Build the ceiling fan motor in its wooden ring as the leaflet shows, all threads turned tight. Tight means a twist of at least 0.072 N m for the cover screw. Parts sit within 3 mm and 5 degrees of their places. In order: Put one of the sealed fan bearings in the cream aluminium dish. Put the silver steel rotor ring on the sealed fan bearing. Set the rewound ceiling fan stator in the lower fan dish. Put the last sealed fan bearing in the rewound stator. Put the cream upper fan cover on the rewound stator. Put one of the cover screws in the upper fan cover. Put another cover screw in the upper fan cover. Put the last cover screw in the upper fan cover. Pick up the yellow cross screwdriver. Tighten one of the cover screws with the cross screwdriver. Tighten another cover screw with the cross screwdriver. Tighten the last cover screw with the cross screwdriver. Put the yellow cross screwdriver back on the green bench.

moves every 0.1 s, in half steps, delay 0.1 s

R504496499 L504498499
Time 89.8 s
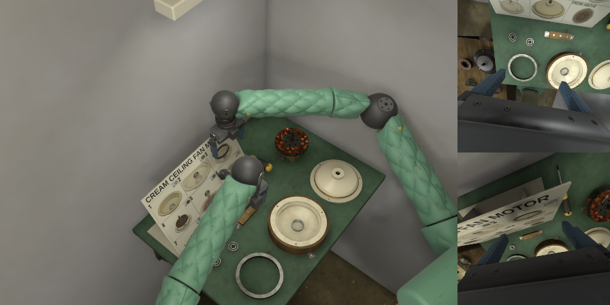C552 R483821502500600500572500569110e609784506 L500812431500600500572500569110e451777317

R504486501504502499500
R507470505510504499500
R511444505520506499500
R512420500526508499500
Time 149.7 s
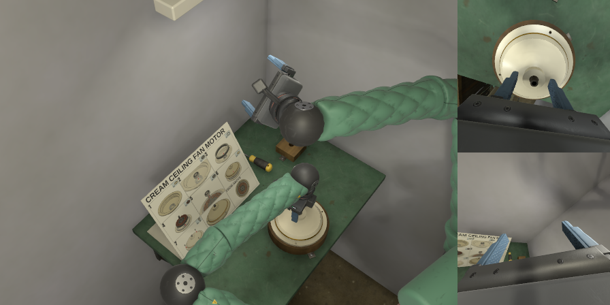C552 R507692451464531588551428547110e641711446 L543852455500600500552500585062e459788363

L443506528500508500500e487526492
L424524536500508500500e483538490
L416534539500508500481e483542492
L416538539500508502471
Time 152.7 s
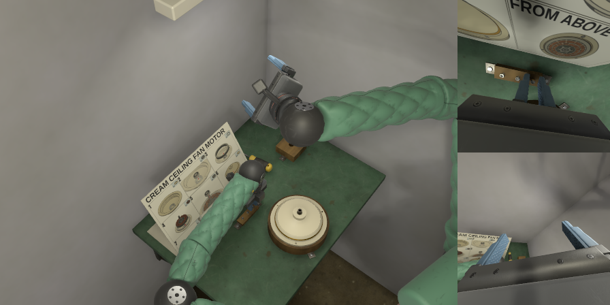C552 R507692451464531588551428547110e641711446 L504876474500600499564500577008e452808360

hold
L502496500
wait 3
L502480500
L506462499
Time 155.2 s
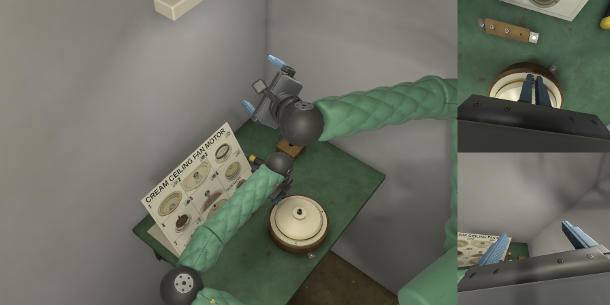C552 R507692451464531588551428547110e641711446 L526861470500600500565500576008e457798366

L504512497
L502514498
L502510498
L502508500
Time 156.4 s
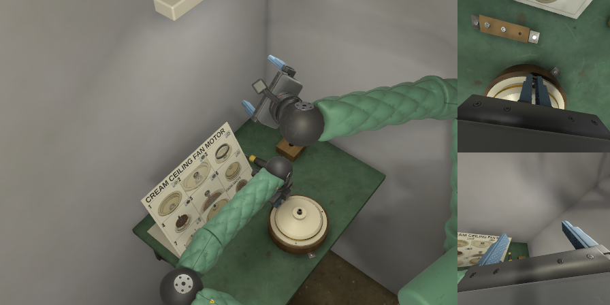C552 R507692451464531588551428547110e641711446 L526866470500600500565500576017e456801366

hold
hold
L502490500
L502476500
L496472499500492502500
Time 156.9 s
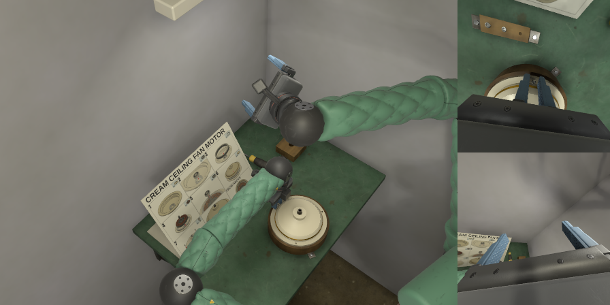C552 R507692451464531588551428547110e641711446 L526865470500600500565500576018e456800366

L486478498500478502500
L475486497500468500500
L469496496500464500500e494498485
L469502496500464500500e492500483
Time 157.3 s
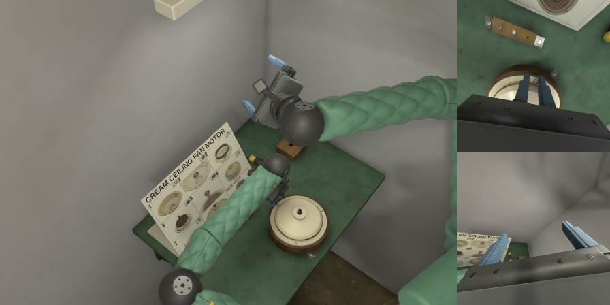C552 R507692451464531588551428547110e641711446 L521862470500600500550500587018e455797362

L469504496500464500500e492506487
L469506496500464500500e492506487
L469508496500464500500
L469508496500462500500
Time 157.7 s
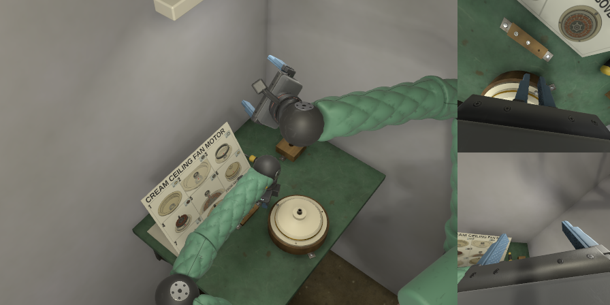C552 R507692451464531588551428547110e641711446 L514863469500600500525500597018e454797359

L469508496500462502500
L471508496500464502500
L471508496500464500500
L469510496500464500500
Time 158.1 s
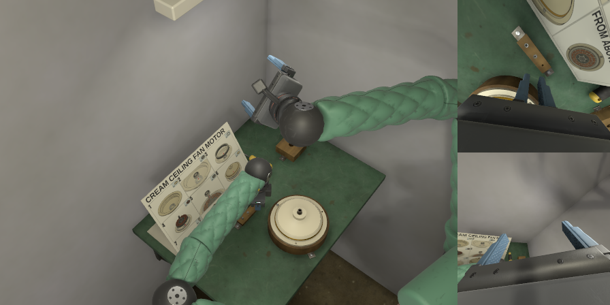C552 R507692451464531588551428547110e641711446 L507866468500600500497500600018e452798355

L469512496502464500500
L473510496502466502500e495506491
L477508497500472502500e497502496
L486502500500482500500e501504504
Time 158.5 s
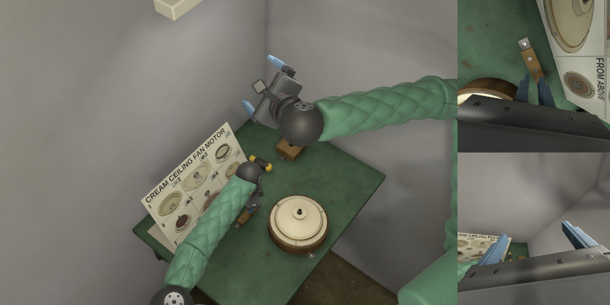C552 R507692451464531588551428546110e641711446 L500869467500600500469499595018e451798352

hold
L502498500500498500500
hold
hold
hold
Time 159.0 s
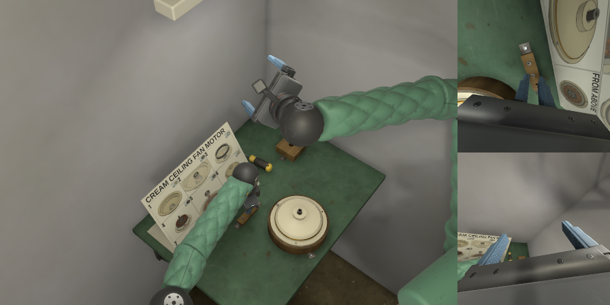C552 R507692451464531588551428547110e641711446 L499869467500600500466500594018e451798352

hold
hold
L504496499
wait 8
L500512500
L498526500
L500530500
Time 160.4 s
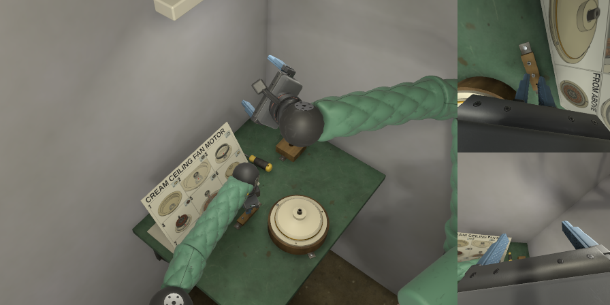C552 R507692451464531588551428546110e641711446 L499871467500600500466500594018e451799352

L502524500
L504514497498500502500
hold
hold
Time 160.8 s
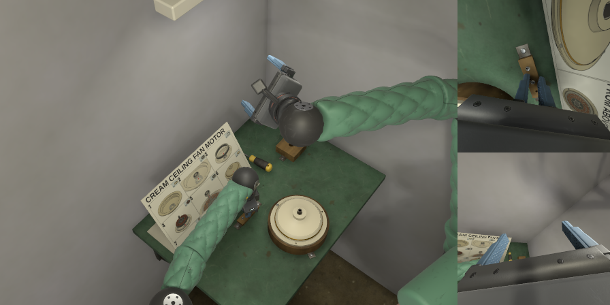C552 R507692451464531588551428547110e641711446 L498876467499600500466500594018e450801353

L502496500500500500482
hold
hold
hold
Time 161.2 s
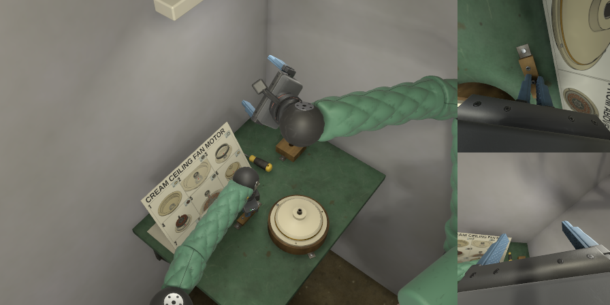C552 R507692451464531588551428546110e641711446 L498876467500600500466500594008e450801353

hold
hold
L502482500
L506464497500498500500
L518450487500488500500
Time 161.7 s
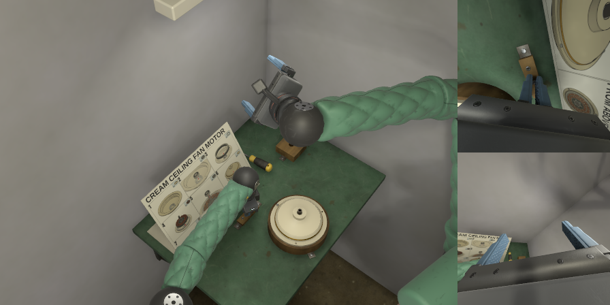C552 R507692451464531588551428547110e641711446 L498874467500600500465500594008e451800352

L535444473500478500500
L548446463500470500500e506464487
L553454457500464500500
L553462457500464500500
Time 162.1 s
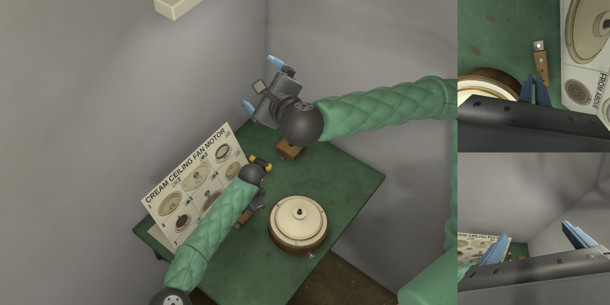C552 R507692451464531588551428546110e641711446 L506863461499600500449500586008e452791348

L553468457500464500500
L555472456500464500500
L555474456500464500500e507472489
L556476454500462500500e509470491
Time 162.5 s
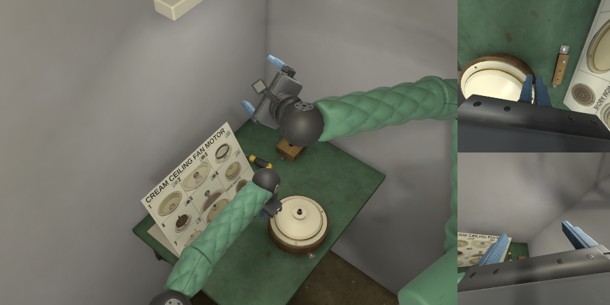C552 R507692451464531588551428547110e641711446 L517857451499600501427499569008e453784344

L556478454498462498500e509474493
L555484456498464498500e507478493
L553488457500464500500
L554494454500462500500
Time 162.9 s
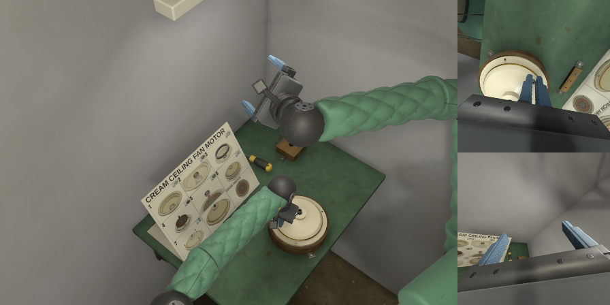C552 R507692451464531588551428546110e641711446 L528853441500600500411500546008e455777341

L553502457500464500500
L547518461500468500500
L540532468500474500500e504498512
L524536483500484500500e502506514
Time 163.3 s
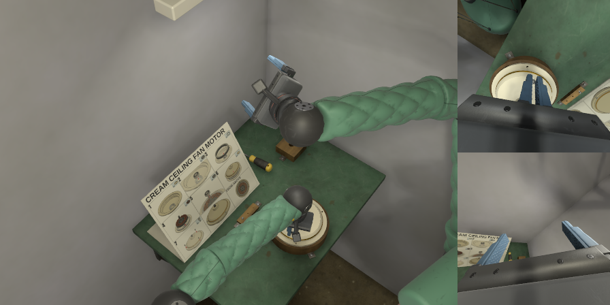C552 R507692451464531588551428546110e641711446 L538856432499600500402499521008e457774342

L510528497e498514512
L502516500
hold
hold
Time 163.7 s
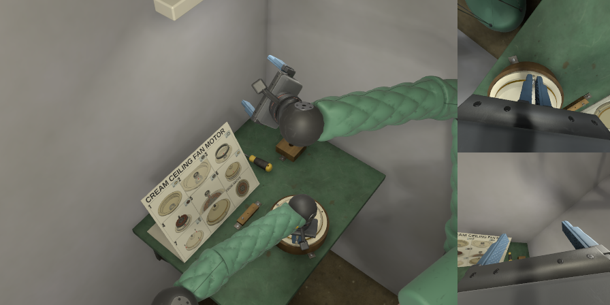C552 R507692451464531588551428547110e640711446 L540861431499600500401499517008e457775343

L504496499
hold
hold
hold
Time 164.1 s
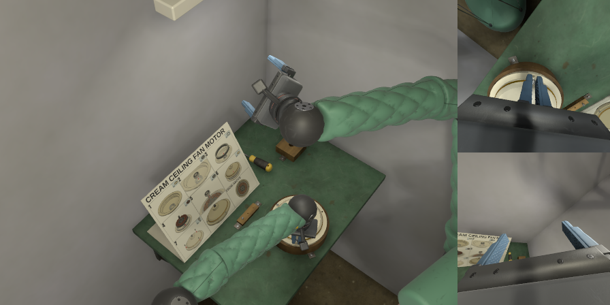C552 R507692451464531588551428547110e641711446 L540861431499600500401499517008e457775343

hold
hold
L502504500498500498500
L502512500
L502514500
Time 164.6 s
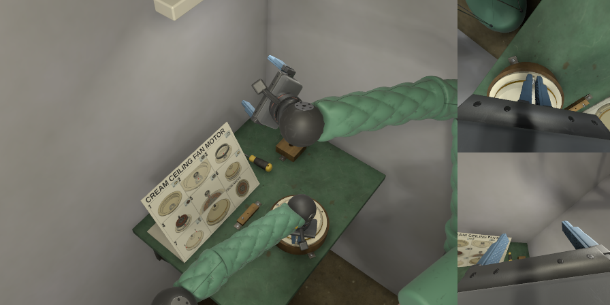C552 R507692451464531588551428546110e641711446 L540863431500600499401500517008e456776343

L502510500
L502508500
L504508499
L504506499
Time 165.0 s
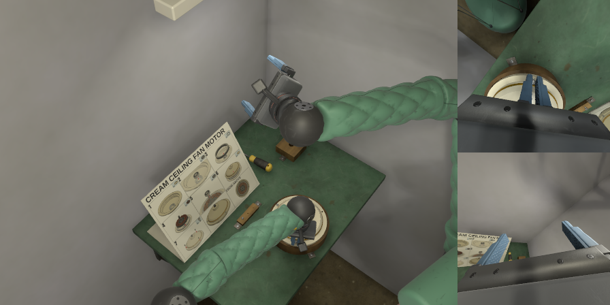C552 R507692451464531588551428547110e641711446 L540865431500600499401500517008e456777344

L502506500
hold
hold
L502498500500500500510
hold
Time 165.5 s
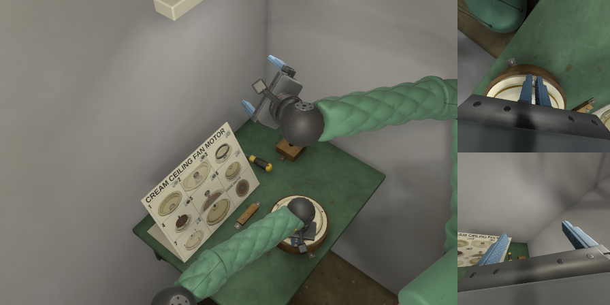C552 R507692451464531588551428546110e641711446 L540866431500600499401500517008e456778344

hold
hold
L504496499
L504482499
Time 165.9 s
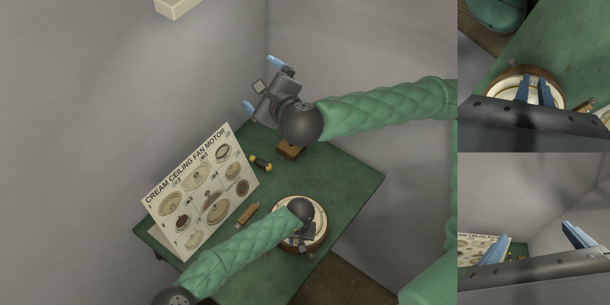C552 R507692451464531588551428547110e641711446 L540866431500600499401501517018e456778344

L500466502500498500500
L487454510500490500500e504484487
L474452520500482500500
L463466527500474500500
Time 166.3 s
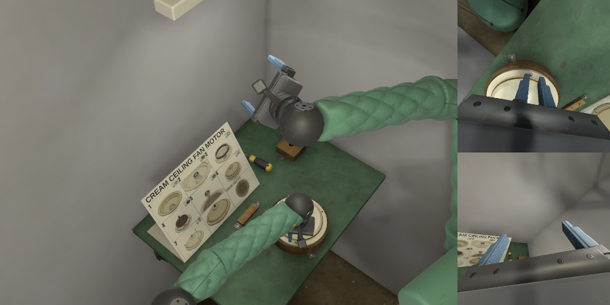C552 R507692451464531588551428546110e641711446 L537858433501600499401501510018e457774341

L456480532500468500500
L452494535500466502500
L452500535500464502500
L452504535500466502500e499504506
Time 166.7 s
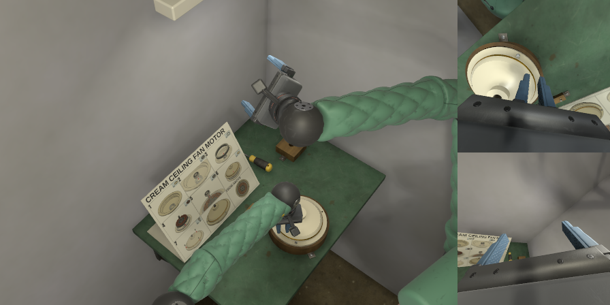C552 R507692451464531588551428547110e641711446 L526856440501600499401500484018e456774340

L452508535500466500500e499506508
L452512535500466500500
L452514535500466502500
L452514535500466502500
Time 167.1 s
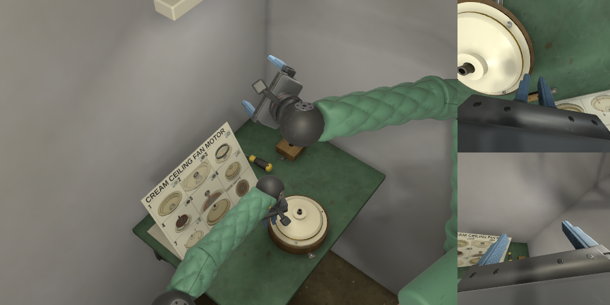C552 R507692451464531588551428546110e641711446 L515859448501600499409500460018e456775341

L454516534500466502500
L452520535500464502500
L452520535502466502500e498514518
L452524533502466500500e501514522
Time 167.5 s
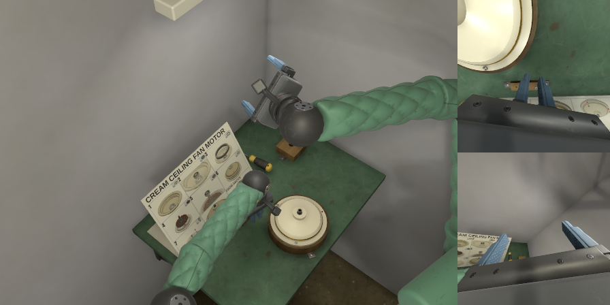C552 R507692451464531588551428547110e641711446 L504864456500600500422500437018e456777344

L456526530500468500500e499518524
L469520522500478502500
L484516514500486502500
L495506507
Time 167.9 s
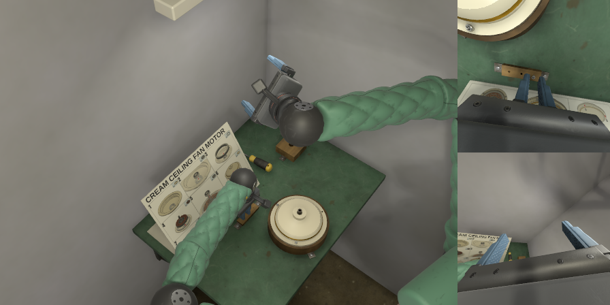C552 R507692451464531588551428547110e641711446 L496869461500600499435500424018e456779347

L500498502
hold
hold
hold
hold
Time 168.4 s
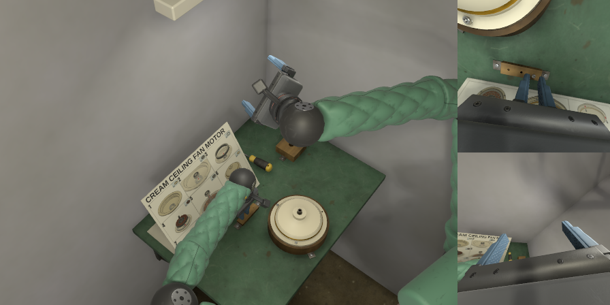C552 R507692451464531588551428547110e641711446 L496869461500600500435500424018e456779347

hold
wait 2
L502512500
L502526498
L502530498
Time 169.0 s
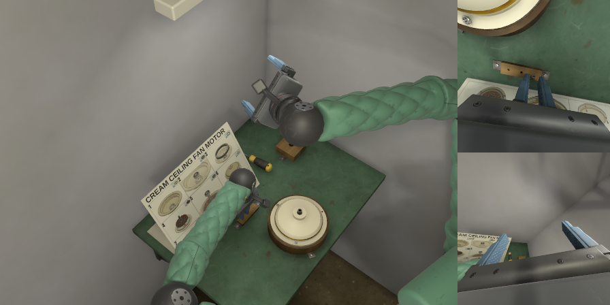C552 R507692451464531588551428546110e641711446 L496871461500600500435500424018e456780347

L502524498
L502514500
L504502499
hold
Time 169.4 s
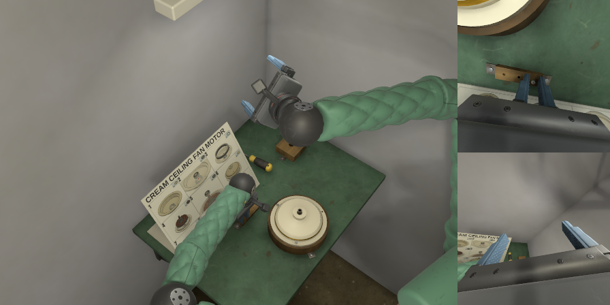C552 R507692451464531588551428547110e641711446 L496876461500600500435500424018e455782348

hold
L502498500502500500482
hold
hold
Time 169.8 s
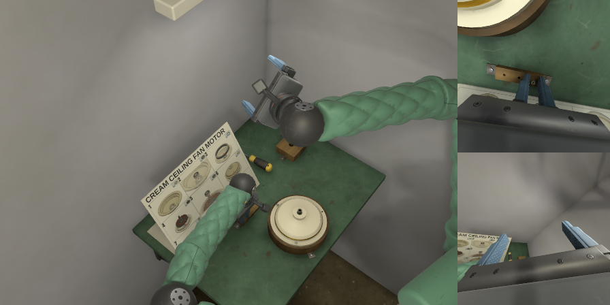C552 R507692451464531588551428547110e641711446 L496876461500600500435501424008e455782347

hold
hold
hold
L502482500
L506464499500498500500
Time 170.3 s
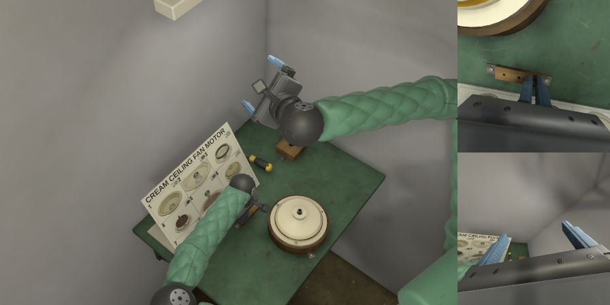C552 R507692451464531588551428547110e641711446 L496875461500600500435501424008e455782347

L522450501500490500500
L542444500498482500500e520468515
L565440501498476500500
L579442504500470500500
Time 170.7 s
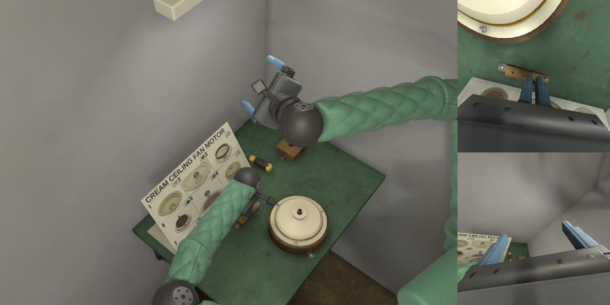C552 R507692451464531588551428546110e641711446 L506862461500600500448500415008e459774348

L585448505500466500500
L585454503500464500500
L587458502500464500500
L587462502500464500500e543458537
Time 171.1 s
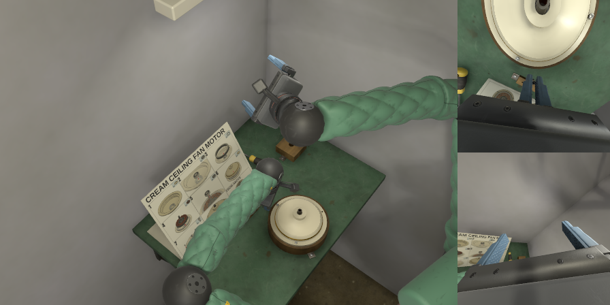C552 R507692451464531588551428547110e641711446 L522854462500600500469500405008e467764353

L587468502500464500500e545458538
L585472503500466500500e545462536
L583476503500466498500
L583480503500464498500
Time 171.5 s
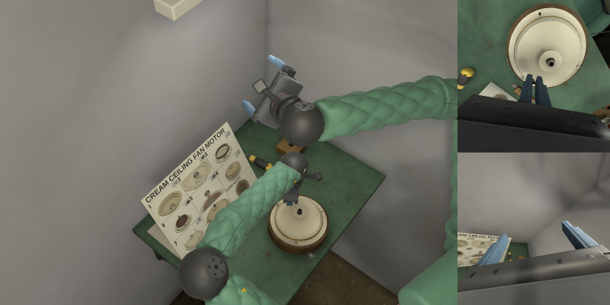C552 R507692451464531588551428547110e641711446 L540848462500600500495500400008e478753360

L583486503500466500500
L585494501500466500500
L583510501500466500500
L579526502500468500500
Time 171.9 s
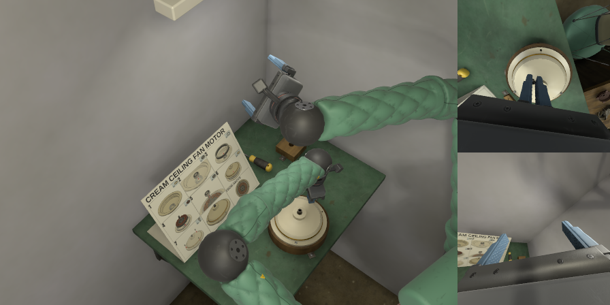C552 R507692452464531588551428547110e641711446 L558848463500600500522500402008e490745368

L561546500500474500500
L536558499500484500500
L516550500
L504532497502498498500
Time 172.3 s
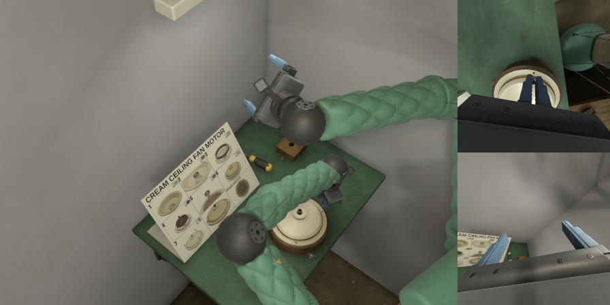C552 R508692452464531588551428547110e640711446 L567859464499600499534500406008e498745377

L499512496
hold
hold
L502498498
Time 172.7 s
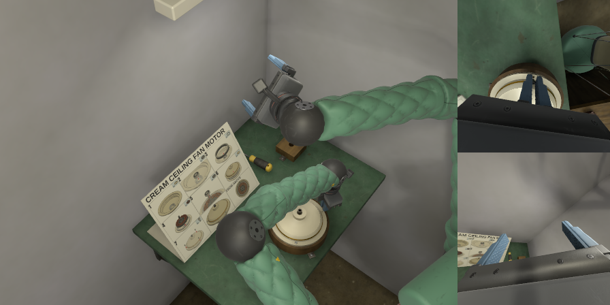C552 R508692452464531588551428547110e641711446 L567861463500600500535500406008e497746377

hold
hold
L498498498
L497498496
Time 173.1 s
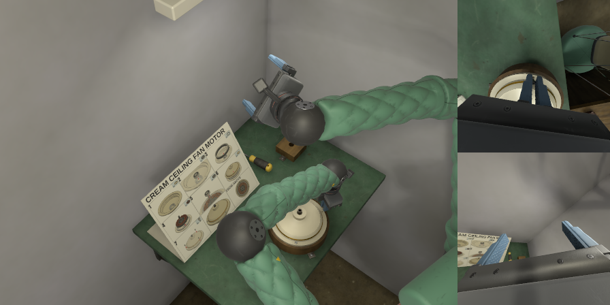C552 R508692452464531588551428547110e641711446 L567861463500600500535500406008e497746377

hold
hold
hold
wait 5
L500504498
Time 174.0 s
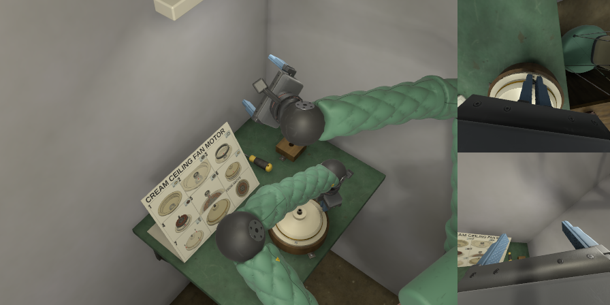C552 R508692452464531588551428547110e641711446 L567861463500600500535500406008e497746377

L499512496500500502500
L499514496
L502510498
L502508498
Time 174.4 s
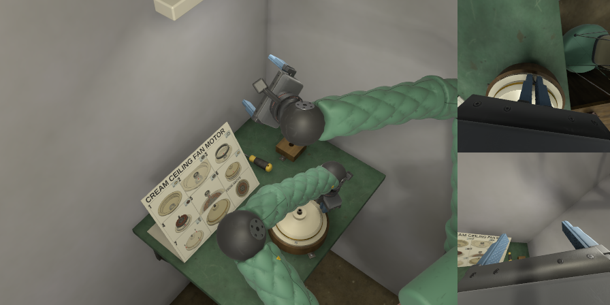C552 R508692452464531588551428547110e641711446 L567864463500600500535500406008e497747378

L500508498
L500506498
L500504498
hold
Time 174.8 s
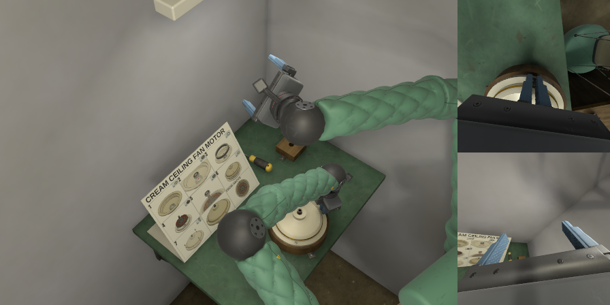C552 R508692452464531588551428547110e641711446 L567866463500600500535500406008e497747379

hold
L500498498500500500510
hold
hold
hold
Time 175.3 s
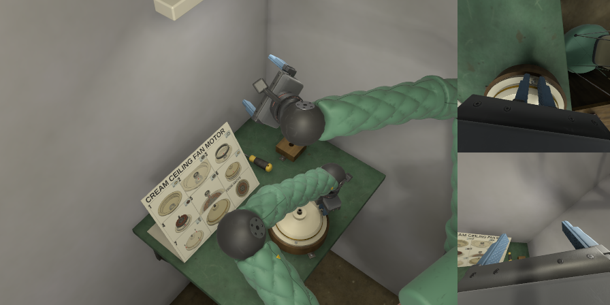C552 R508692452464531588551428547110e641711446 L567866463500600500535500406018e497748379

L502494498
L502480498
L498464500500502502503
L486454514499510506500
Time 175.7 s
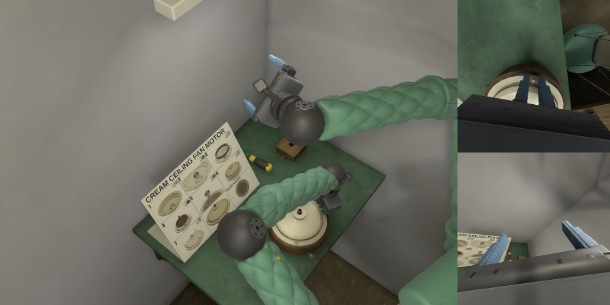C552 R508692452464531588551428547110e641711446 L567863463499600500534500406021e498746378

L473454528496518513503
L465468539494522517500
L458482546496526519504
L454492549497528521500
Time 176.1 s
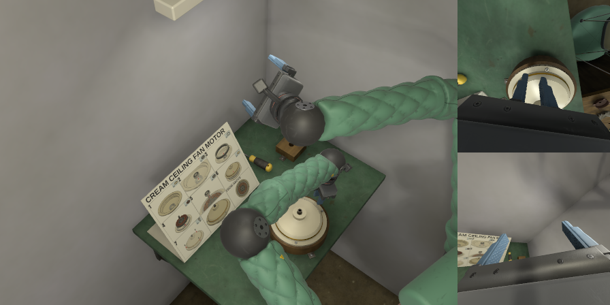C552 R508692452464531588551428547110e640711446 L559856472488599498518500402028e500746380

L452496549497530523503
L456500548499530522500
L454502551501528522504
L452504551503528522500
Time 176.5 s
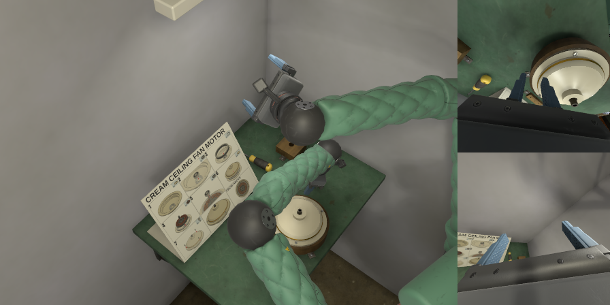C552 R508692452464531588551428547110e641711446 L548856485470595502494500400035e505747386

L456504550503530522503
L455506552503530522500e518512530
L455508552505530522504e518514528
L455508554507528521500e511516525
